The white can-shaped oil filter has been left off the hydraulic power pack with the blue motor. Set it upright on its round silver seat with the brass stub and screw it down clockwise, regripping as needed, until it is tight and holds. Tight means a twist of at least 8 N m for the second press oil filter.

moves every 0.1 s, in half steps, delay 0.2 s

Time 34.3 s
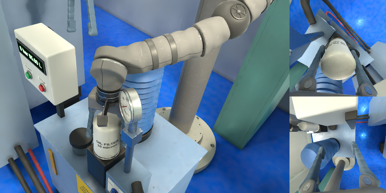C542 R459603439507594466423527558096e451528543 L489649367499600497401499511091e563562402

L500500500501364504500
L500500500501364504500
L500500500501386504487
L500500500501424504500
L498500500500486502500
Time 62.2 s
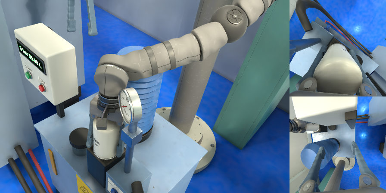C542 R459603439507594466424527559096e451528543 L488658363496598483404500527081e564566404

hold
L496504501500492500514
L496500499
L496496499
L498480502
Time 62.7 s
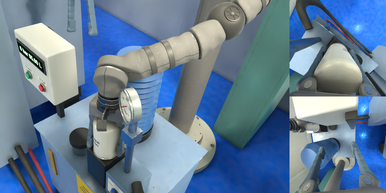C542 R459603439507594466423527558096e451528543 L488658364497599485403501525081e562565406

R500500500 L501458506496494497500
L503430513499498494500
L508418520502502490500
L510406529500506490500
L514396540497510493500
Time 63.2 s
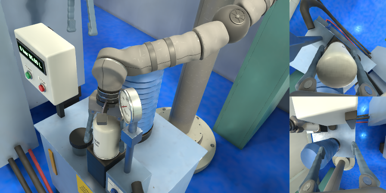C542 R459603439507594466423527558096e451528543 L488652365498599484403502524095e565565402

L521392545492516500500e561498454
L528392543489522506500
L533400536487526512500
L537410528487524514500
L537422520487520512500
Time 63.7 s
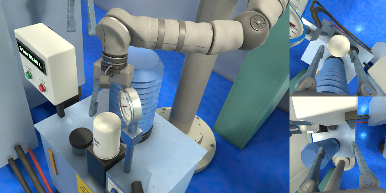C542 R459603439507594466423527558096e451528543 L491630372498598480405504532095e576564394

L532436515490516510500
L521460508494510507500
L511480504
L504494503500502500500
hold
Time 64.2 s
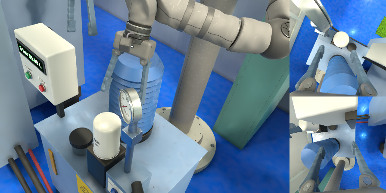C542 R459603439507594466423527558096e451528543 L498614377485595472410499545095e590564386

hold
hold
hold
hold
hold
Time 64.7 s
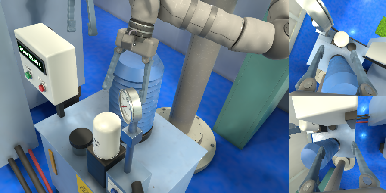C542 R459603439507594466423527558096e451528543 L499613377485595472411499545095e590563385

hold
hold
hold
hold
hold
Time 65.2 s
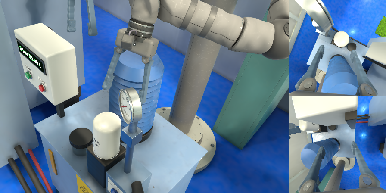C542 R459603439507594466423527558096e451528543 L499613377485595473411499545095e590563385

done
